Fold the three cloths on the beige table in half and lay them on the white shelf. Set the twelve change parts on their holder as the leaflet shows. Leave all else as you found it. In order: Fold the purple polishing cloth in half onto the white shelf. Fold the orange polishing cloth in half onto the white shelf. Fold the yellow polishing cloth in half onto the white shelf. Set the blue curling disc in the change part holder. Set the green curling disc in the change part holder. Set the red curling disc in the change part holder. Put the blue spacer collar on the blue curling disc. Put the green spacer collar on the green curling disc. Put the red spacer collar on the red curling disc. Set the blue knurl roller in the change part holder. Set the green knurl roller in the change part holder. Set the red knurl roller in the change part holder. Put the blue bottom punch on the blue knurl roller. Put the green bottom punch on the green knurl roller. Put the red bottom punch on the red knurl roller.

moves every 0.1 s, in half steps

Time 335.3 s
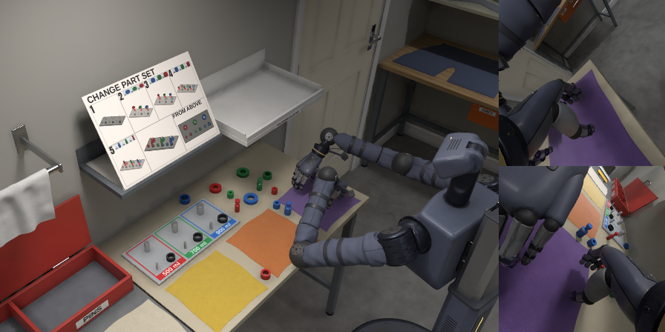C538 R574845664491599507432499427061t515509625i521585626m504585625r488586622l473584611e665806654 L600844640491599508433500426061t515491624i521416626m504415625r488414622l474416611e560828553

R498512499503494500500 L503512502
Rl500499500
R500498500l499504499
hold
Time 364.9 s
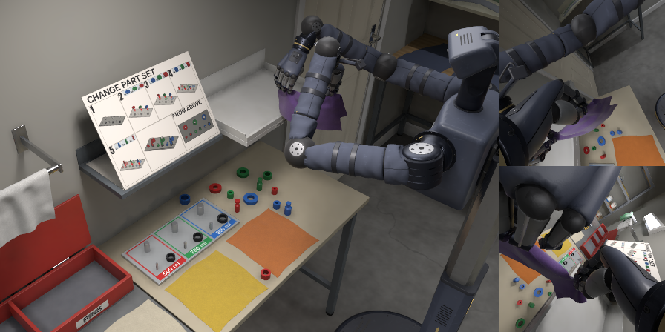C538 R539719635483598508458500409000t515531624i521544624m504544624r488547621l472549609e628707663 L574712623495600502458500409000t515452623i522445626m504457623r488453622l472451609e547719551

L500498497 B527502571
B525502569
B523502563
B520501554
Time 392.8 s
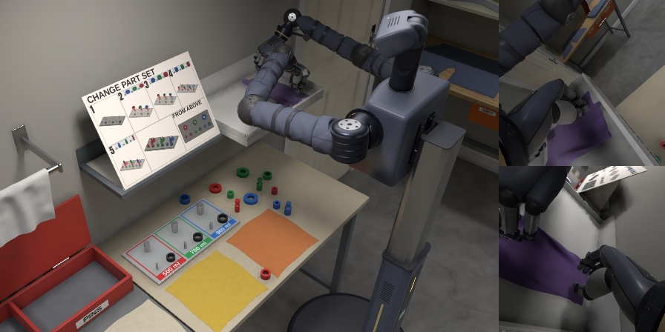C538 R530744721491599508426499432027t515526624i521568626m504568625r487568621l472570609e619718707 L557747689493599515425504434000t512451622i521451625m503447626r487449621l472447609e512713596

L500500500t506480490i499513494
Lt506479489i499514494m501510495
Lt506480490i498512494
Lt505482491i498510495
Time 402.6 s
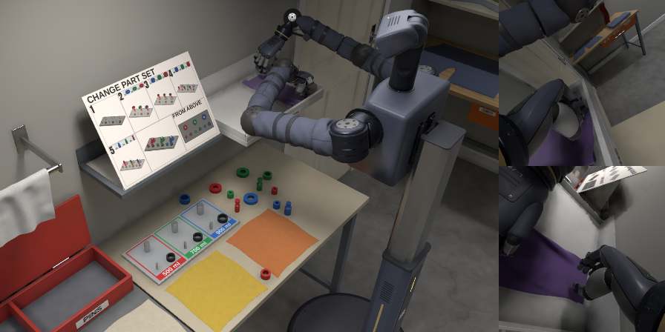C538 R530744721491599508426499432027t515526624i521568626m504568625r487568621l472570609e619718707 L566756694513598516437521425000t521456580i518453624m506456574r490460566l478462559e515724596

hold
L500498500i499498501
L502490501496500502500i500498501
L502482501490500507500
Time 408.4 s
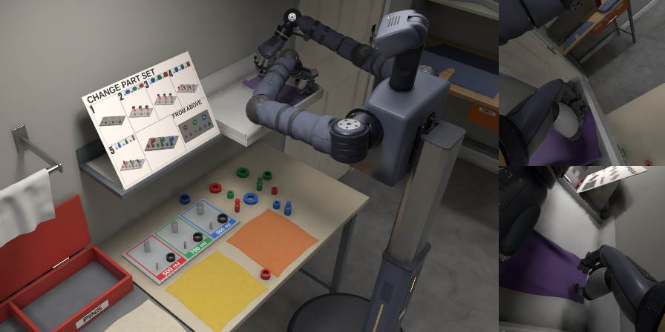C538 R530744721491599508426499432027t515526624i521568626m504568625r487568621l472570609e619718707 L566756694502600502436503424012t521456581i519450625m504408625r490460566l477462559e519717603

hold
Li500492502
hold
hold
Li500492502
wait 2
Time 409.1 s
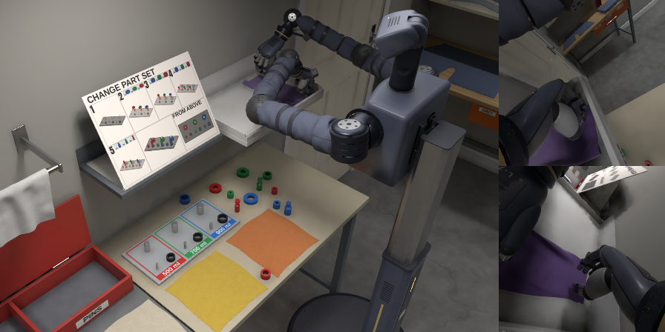C538 R530744721491599508426499432027t515526624i521568626m504568625r487568621l472570609e619718707 L566756694502600502436503424015t521456581i519445627m504408625r490460566l477462559e519717603

Li500492501
hold
Li501492501
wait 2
L500506500497500500500
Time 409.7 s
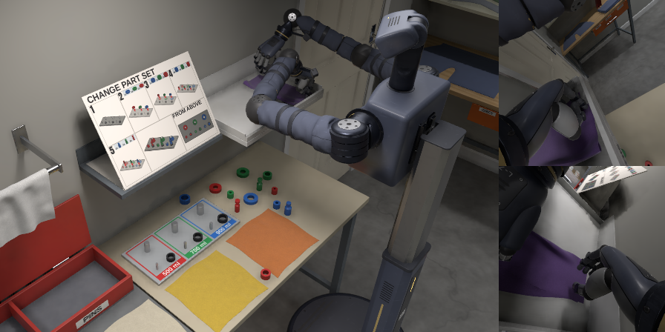C538 R530744721491599508426499432027t515526624i521568626m504568625r487568621l472570609e619718707 L566756694502600502436503424016t521456581i520443627m504408625r490460566l477462559e519717603

L499504502494500498500
L499504502494500498500
L502504501497500498500i500492501
hold
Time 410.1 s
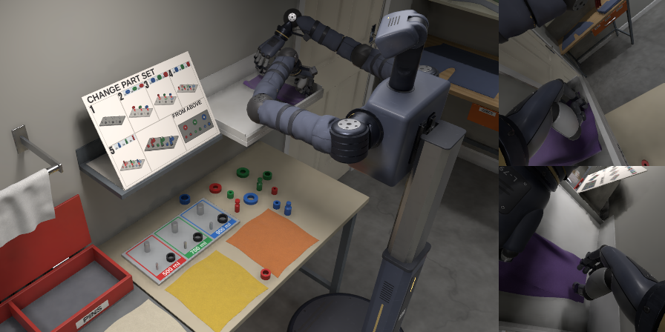C538 R530744721491599508426499432027t515526624i521568626m504568625r487568621l472570609e619718707 L565756694503600500436502423016t521456581i520443627m504408625r490460566l477462559e520717604

hold
hold
Li500492501
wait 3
Li500492501
L500504500
hold
Li500492501
hold
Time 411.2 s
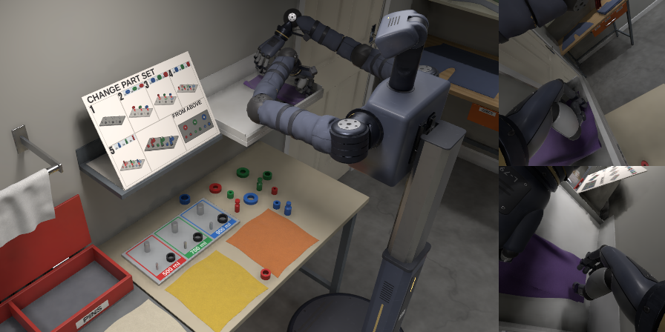C538 R530744721491599508426499432027t515526624i521568626m504568625r487568621l472570609e619718707 L565756694504600499436502423018t521456581i520439628m504408625r490460566l477462559e520717604

L500504500
Li501492501
hold
L499504502497500498500i500492501
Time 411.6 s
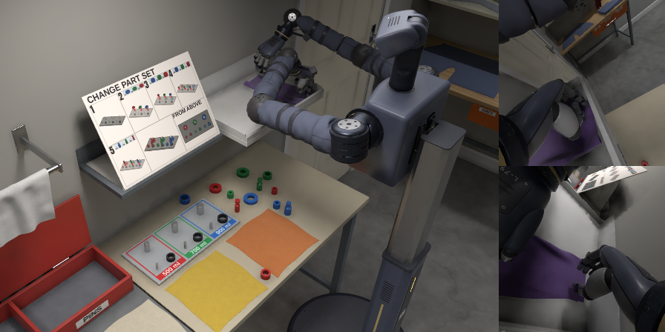C538 R530744721491599508426499432027t515526624i521568626m504568625r487568621l472570609e619718707 L565755694504600499436502423020t521456581i520434629m504408625r490460566l477462559e520717604

L499504502494502495500i500492500
L499504502492502494500i500492500
L499504502493500492500i500492500e506496509
L499504502494500495500i501492499
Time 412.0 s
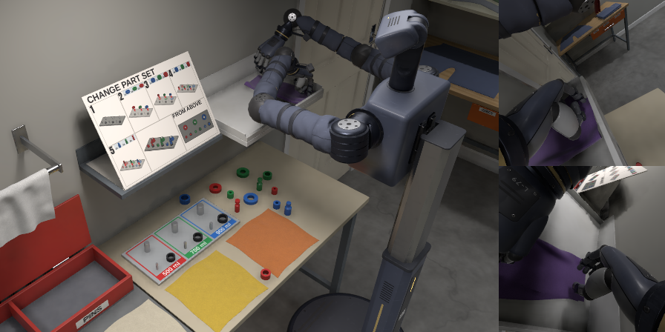C538 R530744721491599508426499432027t515526624i521568626m504568625r487568621l472570609e619718707 L565756694510599494435502424024t521456581i520426629m504408625r490460566l477462559e521717605

L500502500495500496500i501492499e502490504
Li500492499
Li500493498
Li500493498
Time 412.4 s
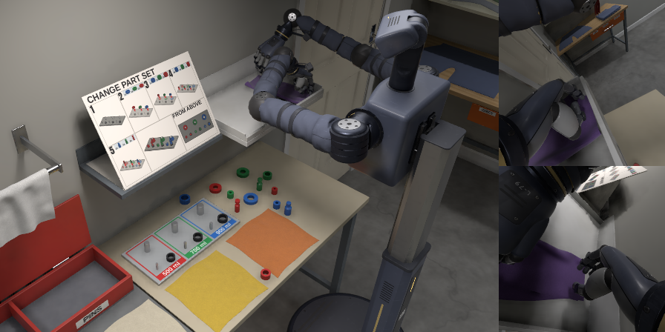C538 R530744721491599508426499432027t515526624i521568626m504568625r487568621l472570609e619718707 L565756694511599493435502424029t521456581i521417627m504408625r490460566l477462559e521716605

Li501494498
hold
hold
Rt498487500i500511500m500496500r500492501l500490500
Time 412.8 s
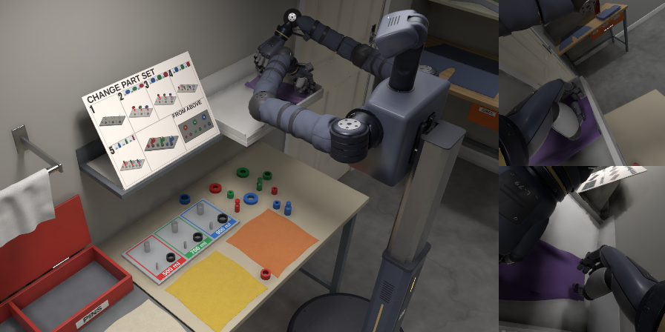C538 R530744721491599508426499432027t515526624i521568626m504568625r487568622l472570609e619718707 L565756694511599493435502424031t521456581i521412625m504408625r490460566l477462559e521716605

Rt496472500i499517501r501485494l501486498
Rt496475501i499517501r501485494l502486497
Rt497482500i500511501r501485493l504487496
Rt497486498i500508500r501487492l505488495
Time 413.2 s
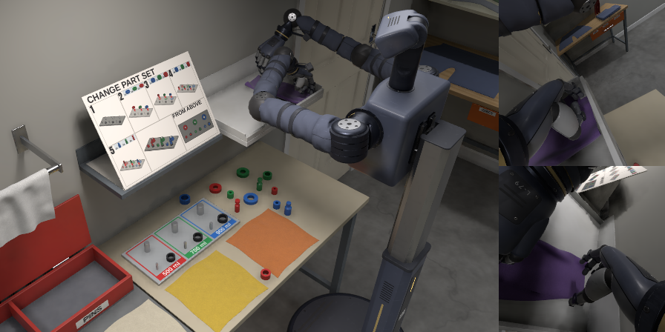C538 R530744721491599508426499432064t510497625i521588627m504564625r488548615l475551606e619718707 L565756694511599493435502424031t521456581i521412625m504408625r490460566l477462559e521716605

Ri500508500r502487491l505489494
Rt499494498i500507499r502488490l505489493
Ri500507499r502489490l505490492
Ri500506499r501490489l504491492
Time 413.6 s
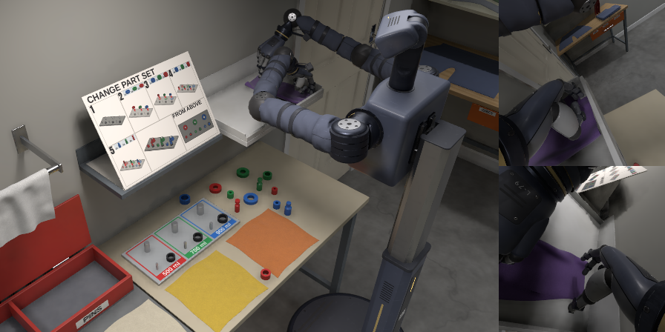C538 R530744721491599508426499432077t509489623i521598626m504564625r491532601l480537597e619718707 L565756694511599493435502424031t521456581i521412625m504408625r490460566l477462559e521716605

Rr501492489l504492492
Ri500503499r501495491l504495493
Rr500497493l503497494
Rr500499494l503499495 L500498500
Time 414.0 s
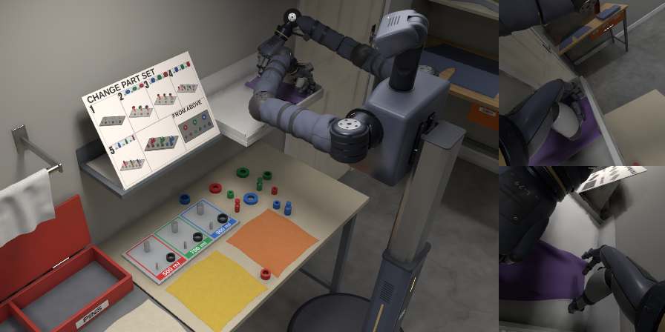C538 R530744721491599508426499432079t509489623i521602625m504564625r492525590l481530588e619718707 L565756694511599493435502424031t521456581i521412625m504408625r490460566l477462559e521716605

R500498500r500500495l503499495 L497482500
R503496500501498498500r500501496l503499495 L491462496
R513492502501494498500r500501496l503499495 L478452479506500502500
R525490506498490499500r499501496l503500495 L464454461512500504500
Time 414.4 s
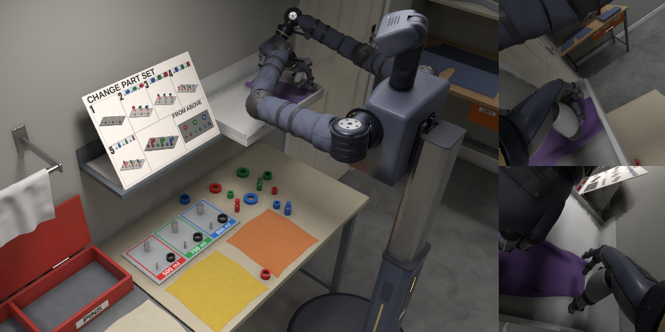C538 R533743722492599508428500430079t509489623i521602625m504564625r492526583l481529583e619718707 L562748692510599496435503424031t521456581i521412625m504408625r490460566l477462559e519713603

R536490509497490498500r499501496l503500495 L454464448514498505500
R546494509497490498500r499502496l502500495 L450472443512498504500e449492434
R554496508497490498500r500502496l503500495 L450478443512500504500e453494430
R559498504498490496500r500502496l502500495 L453482442512500504500e458500429
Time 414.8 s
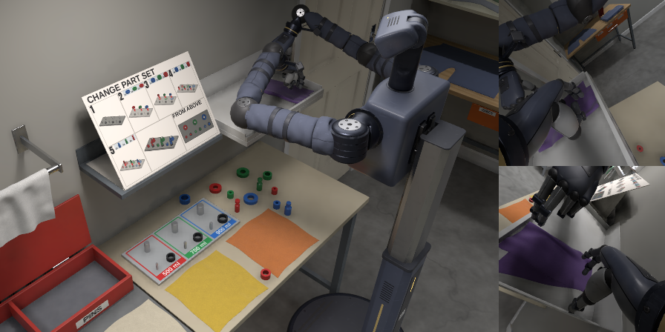C538 R543742723493600506434500425079t509489623i521602625m504564625r492527576l481529578e625718709 L551742679506600506436509424031t521456581i521412625m504408625r490460566l477462559e507711588

R568500496r499502496l502500495 L459486444510500503500e464504428
R574502485497498498500r499502496l502501495 L464490448509500502500
R574502478495500496500r499502496l502501495 L470490453507500500500
R574506475r500503496l502501496e576510509 L475492456507500500500
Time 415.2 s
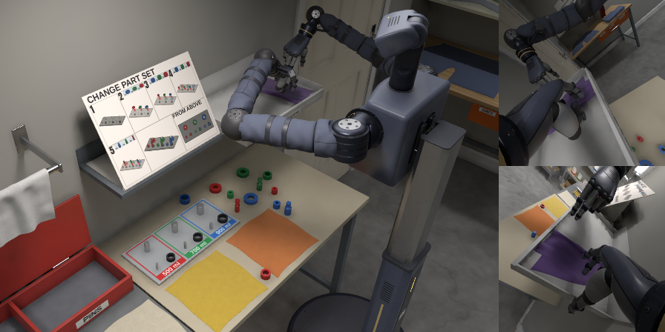C538 R559742720495600504435500424079t509489623i521602625m504564625r491530570l481530572e640722712 L543739669505599514436514424031t521456581i521412625m504408625r490460566l477462559e501712574

R572508471498500496500r499503497l501501496 L476494459507500500500
R570512470496500495500r499502497l501501496 L477496460507500500500
R566520469494500495500l501501496 L478498459506498502500
R558528469494500495500l501502496 L480500460506498502500
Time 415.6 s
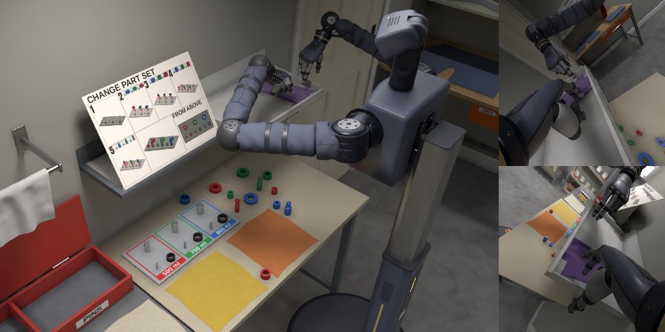C538 R574746713498600502435500424079t509489623i521602625m504564625r491532567l481531567e656724712 L538739660503598519437517425031t521456581i521412625m504408625r490460566l477462559e498714562

R544530475l501502496 L484500471505500504500
R528526483498500496500l501502496 L492500481502500504500
R512516494r500500501
R503506500l501501498
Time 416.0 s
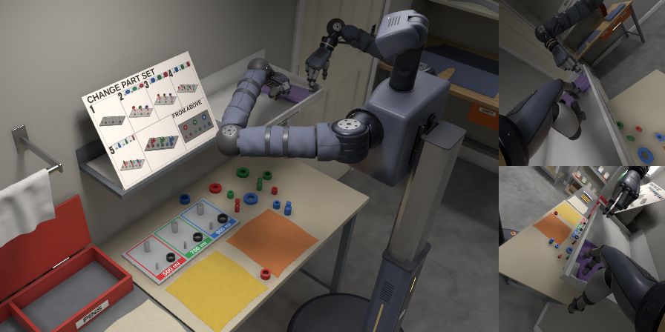C538 R579750710500600501435500424079t509489623i521602625m504564625r491533567l480533563e664725711 L537739656501598521436517425031t521456581i521412625m504408625r490460566l477462559e497715556

hold
hold
R502510501
R502522504
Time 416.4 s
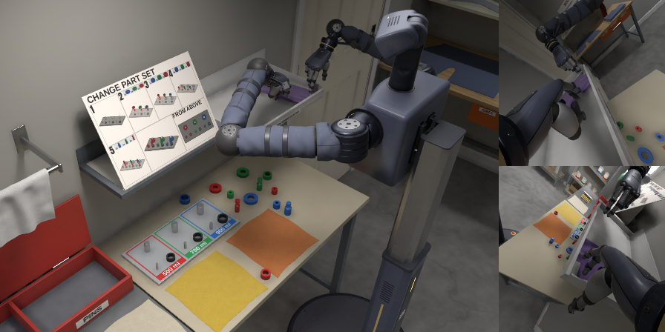C538 R579752710500600501435500424079t509489623i521602625m504564625r491533567l480533563e664726711 L537739656502598521436517425031t521456581i521412625m504408625r490460566l477462559e497715557

R502524504498500499500
R500520503 L500500500
R500514500
R498510499
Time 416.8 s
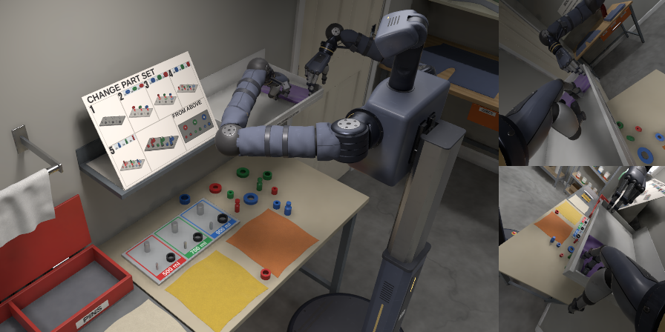C538 R579756711500600500435500424079t509489623i521602625m504564625r491533567l480533563e665727710 L537739657502598521436517425031t521456581i521412625m504408625r490460566l477462559e497715556

hold
R501502498
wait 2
Ri500496500
Ri501492501
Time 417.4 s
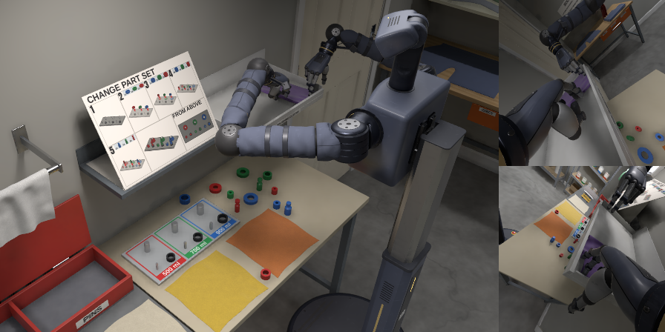C538 R579756711500600500435500424078t509489623i521601625m504563625r491533567l480533563e665727710 L537739656502598521436517425031t521456581i521412625m504408625r490460566l477462559e497715556

Ri501491501
Ri500490501
Ri500492500
Ri500493500
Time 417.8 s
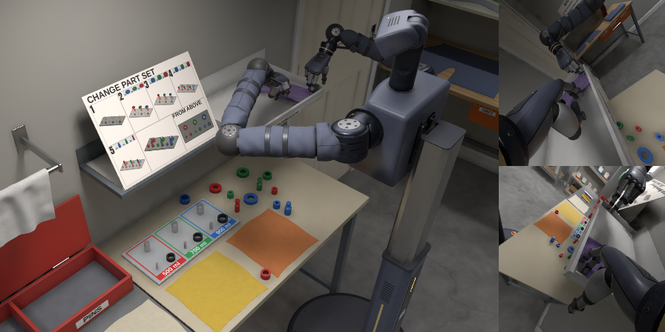C538 R579756711500600500435500424073t509489623i521590626m504563625r491533567l480533563e665727710 L537739656502598521436517425031t521456581i521412625m504408625r490460566l477462559e497715556

Ri500494499
Ri500496500
hold
hold
Ri500495500
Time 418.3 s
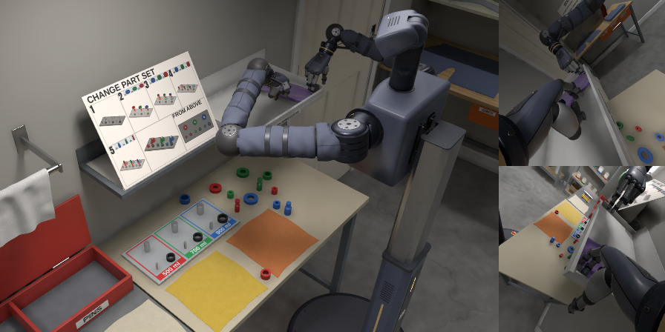C538 R579756711500600500435500424071t509489623i521585626m504563625r491533567l480533563e665727710 L537739656502598521436517425031t521456581i521412625m504408625r490460566l477462559e497715556

Ri500488500
hold
Ri500489500
Ri500489500
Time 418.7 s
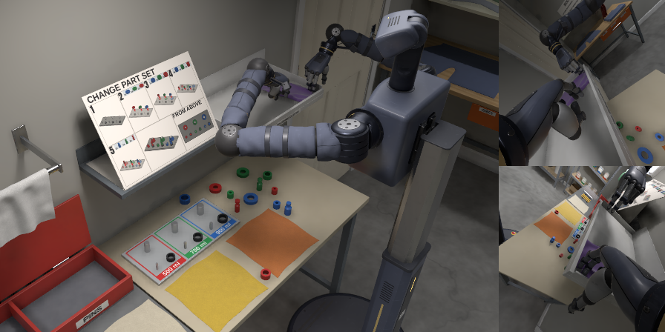C538 R579756711500600500435500424065t509489623i521573626m504563625r491533567l480533563e665727710 L537739656502598521436517425031t521456581i521412625m504408625r490460566l477462559e497715556

Ri500490500
hold
hold
hold
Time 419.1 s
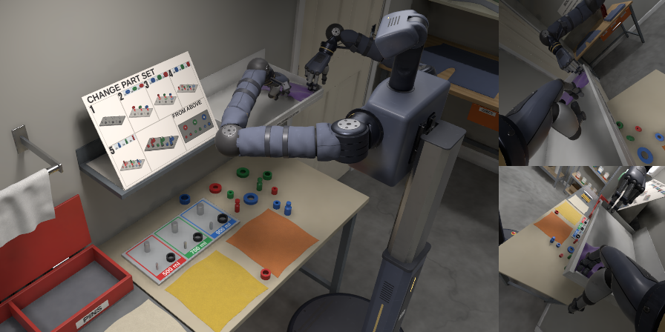C538 R579756711500600500435500424061t509489622i521566626m504563625r491533567l480533563e665727710 L537739656502598521436517425031t521456581i521412625m504408625r490460566l477462559e497715556

hold
hold
R499484502
R493464500
R478452496502498501500
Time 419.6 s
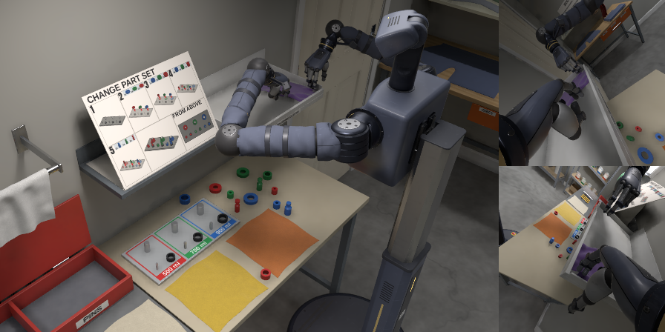C538 R578751711500600500435500424061t509489622i521565626m504563625r491533567l480533563e664726711 L537739657501598521436517425031t521456581i521412625m504408625r490460566l477462559e497715556

R460456493502496501500
R440472493502496501500
R426490495502494501500e428494503
R423500500502494501500
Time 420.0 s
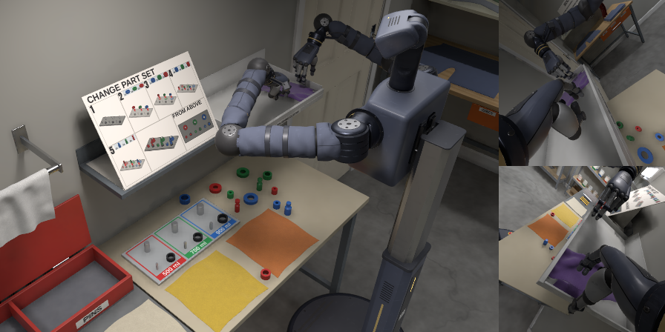C538 R565746709499600501439500421061t509489622i521565626m504564625r491533567l480533563e650725712 L537738656501598521436517425031t521456581i521412625m504408625r490460566l477462559e497715556

R422500504500496503500
R424500505500496503500
R425500506502494501500
R424500508503494502500
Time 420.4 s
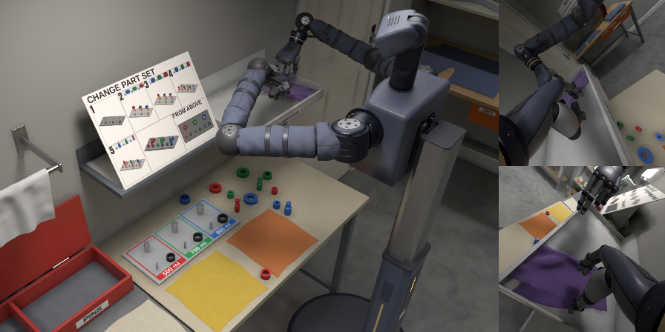C538 R548746711498600501442500419061t509489622i521565626m504564625r491533567l480533563e632723710 L537739657501598521436517425031t521456581i521412625m504408625r490460566l477462559e497715556

R423500510503496502500
R424502515502496501500
R427502520500496503500
R438508523500496503500
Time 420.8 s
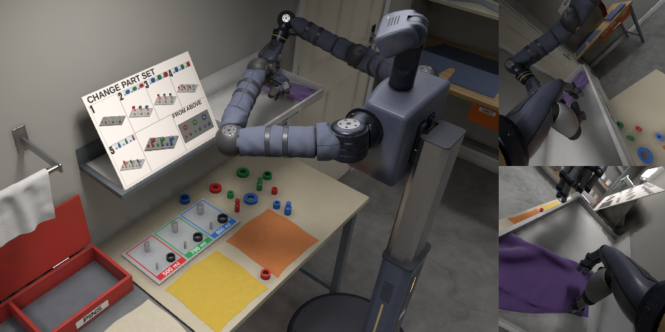C538 R531747714497600500444499417061t509489622i521565626m504564625r491533567l480533563e613717704 L537739656501598521436517425031t521456581i521412625m504408625r490460566l477462559e497715556

R448516523502496501500
R458520519502496501500
R474526511
R489528504
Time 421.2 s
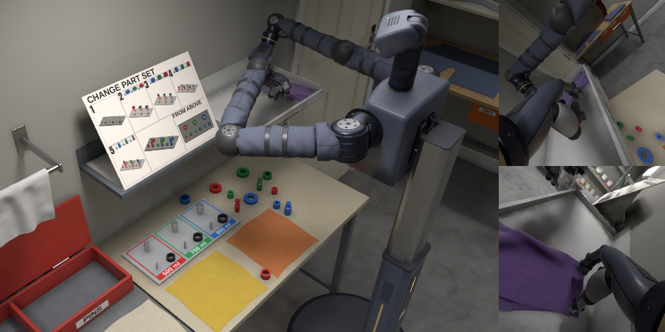C538 R523752717497600500446499416061t509489622i521565626m504564625r491533567l480533563e598710695 L536739656502598521436517425031t521456581i521412625m504408625r490460566l477462559e497715556

R498518503
R502506504
hold
hold
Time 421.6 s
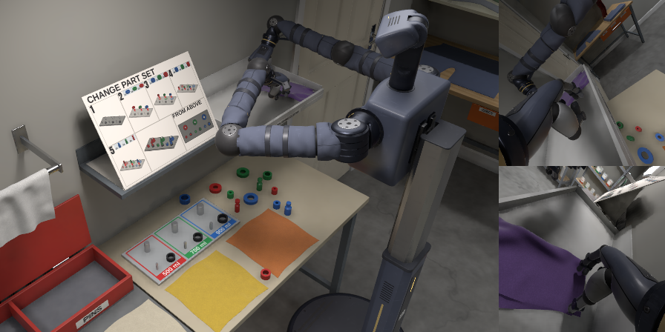C538 R524753718497600501446499416061t509489622i521565626m504564625r491533567l480533563e597710694 L537739657501598521436517425031t521456581i521412625m504408625r490460566l477462559e497715556

R498504499504500505500
R500510500507500508500
R504512501506500509500
R503510500506500509500
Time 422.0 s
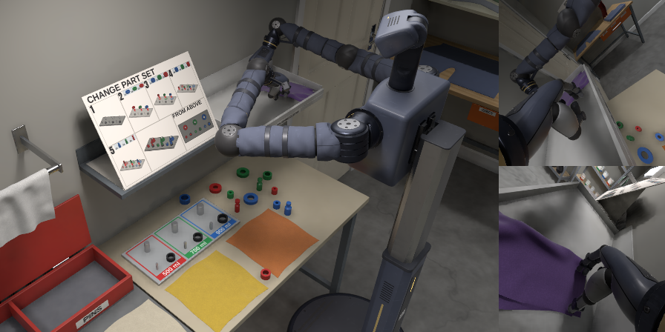C538 R523755718491599505446500416061t509489622i521565626m504564625r491533567l480533563e603715698 L537739656502598521436517425031t521456581i521412625m504408625r490460566l477462559e497715556

hold
hold
hold
hold
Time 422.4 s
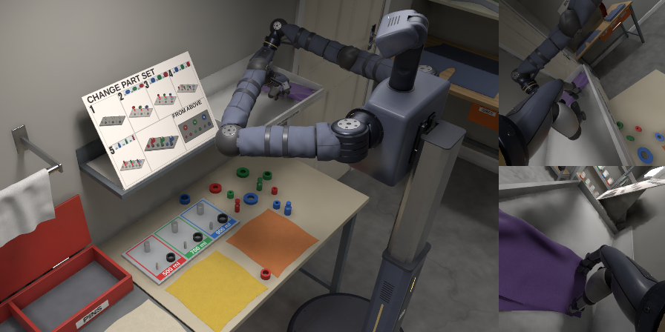C538 R523756718490599506446500416060t509489622i521564625m504564625r491533567l480533563e605717699 L537739656502598521436517425031t521456581i521412625m504408625r490460566l477462559e497715556

hold
R502502504
R501502508
R500502513500502500500
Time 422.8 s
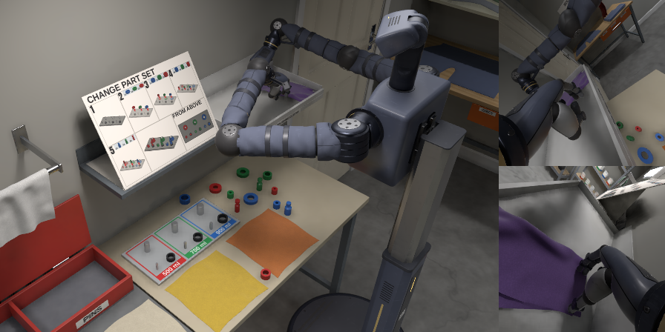C538 R523756719490599506446500416061t509489622i521564626m504564625r491533567l480533563e604717699 L537739656501598521436517425031t521456581i521412625m504408625r490460566l477462559e497715556

R499502514500504500500
R498502516500508500500
R500502517502510501500
R500502520502510501500
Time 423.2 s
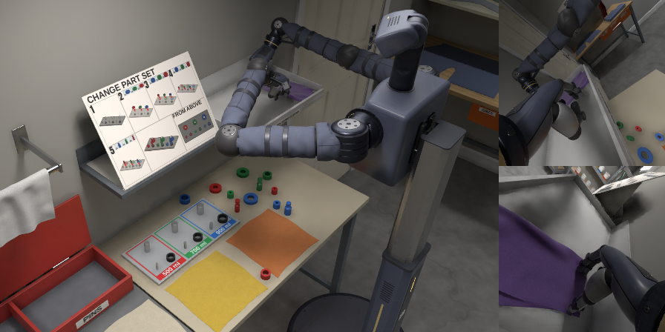C538 R523756723490599507441500419061t509489622i521564626m504564625r491533567l480533563e604716699 L537739656502598521436517425031t521456581i521412625m504408625r490460566l477462559e497715556

R500502520500510500500
R498502519500512500500
R498502519501512498500
R498502519501512498500
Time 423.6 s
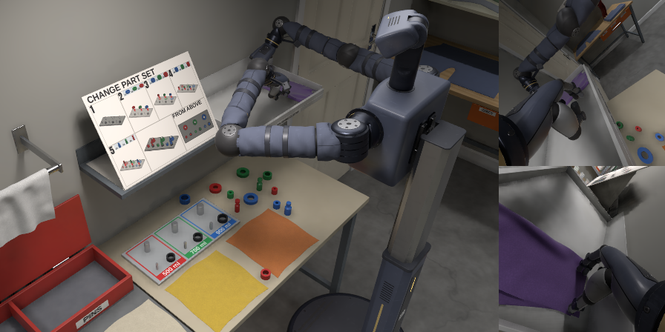C538 R523756727491599508434500424061t509489622i521564626m504564625r491533567l480533563e604714699 L537739656502598521436517425031t521456581i521412625m504408625r490460566l477462559e497715556

R498502519500512500500
R499502514500512500500
R500502510500508500500
hold
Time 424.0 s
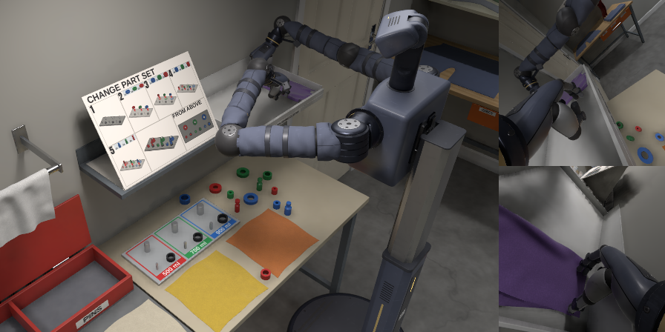C538 R523756729491599508430500429061t509489622i521564626m504564625r491533567l480533563e604714699 L537739656502598521436517425031t521456581i521412625m504408625r490460566l477462559e497715556

hold
hold
R501486498
R507470498
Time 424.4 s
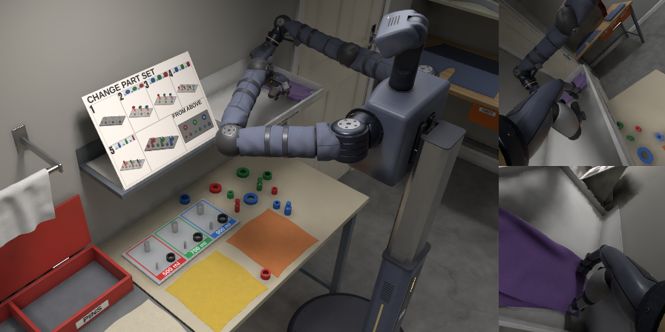C538 R523754729491599508429500429061t509489622i521564626m504564625r491533567l480533563e604714699 L537739656502598521436517425031t521456581i521412625m504408625r490460566l477462559e497715556

R514464498e530494517
R524470498 Le498494496
R532478497
R534482498
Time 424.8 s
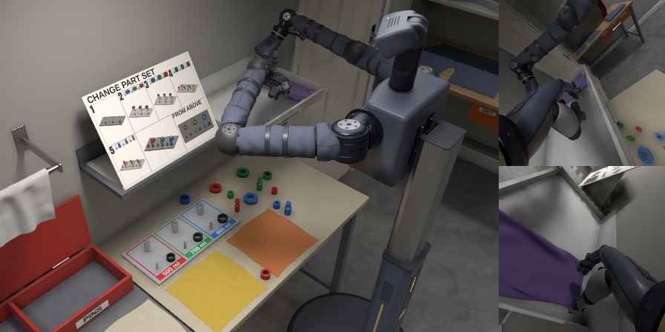C538 R529748729491599508429500429061t509489622i521564626m504564625r491533567l480533563e612714704 L537738656502598521436517425031t521456581i521412625m504408625r490460566l477462559e497714556

R521492498
R506498499
hold
hold
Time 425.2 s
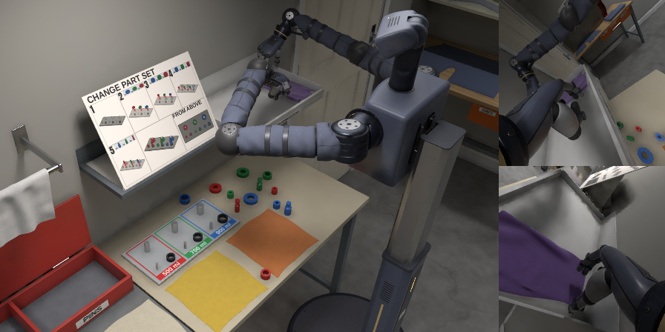C538 R530747729491599508429500429061t509489622i521564626m504564625r491533567l480533563e615715705 L537739656502598521436517425031t521456581i521412625m504408625r490460566l477462559e497714556

hold
hold
Ri500510500m500497500
Ri499512501 L500500500
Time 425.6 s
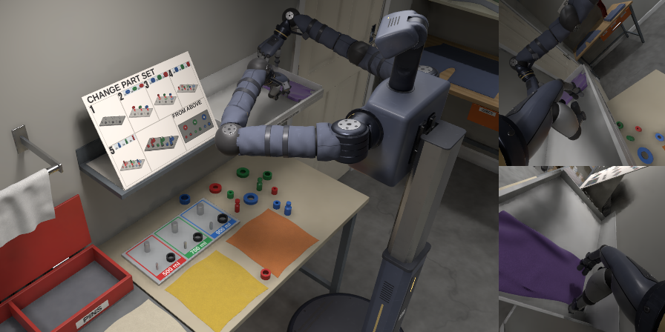C538 R531747729491599508429500429063t509489622i521570626m504562626r491533567l480533563e615715705 L537739656502598521436517425031t521456581i521412625m504408625r490460566l477462559e497714556

Ri499513501
Ri500513500
Ri501512499
Ri501509499
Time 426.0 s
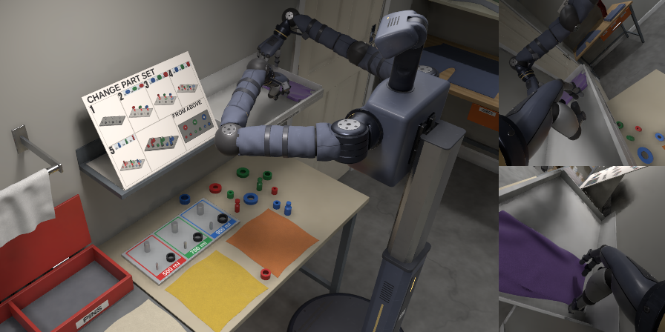C538 R530747729491599508429500429070t509489622i521586626m504561625r491533567l480533563e615715705 L536739656502598521436517425031t521456581i521412625m504408625r490460566l477462559e497714556

hold
hold
hold
R518496499 L499500502502496501500
R540492500500498500500 L496500505500494503500
